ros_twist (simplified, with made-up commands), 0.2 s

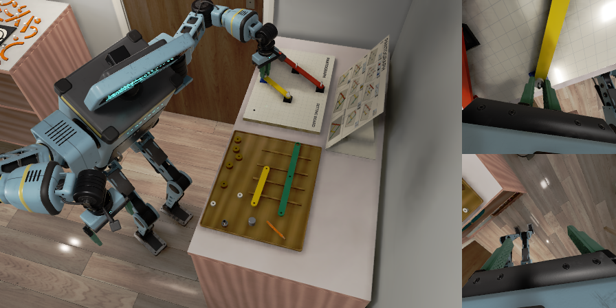R 394 -338 236, 0 0 -100, 0 -100 0, 110. L 264 597 57, 0 0 -100, -25 -97 0, 17. Base. Camera 994 -493 1239, -39 45 -80, 78 62 -4

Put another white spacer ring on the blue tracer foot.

right_twist: {linear: {x: 0.000, y: 0.000, z: 0.000}, angular: {x: 0.00, y: 0.00, z: 0.00}}
right_gripper: {position: 0.110}
left_twist: {linear: {x: 0.000, y: 0.000, z: 0.000}, angular: {x: 0.00, y: 0.00, z: 0.00}}
left_gripper: {position: 0.032}
cmd_vel: {linear: {x: 0.000, y: 0.000}, angular: {z: 0.00}}
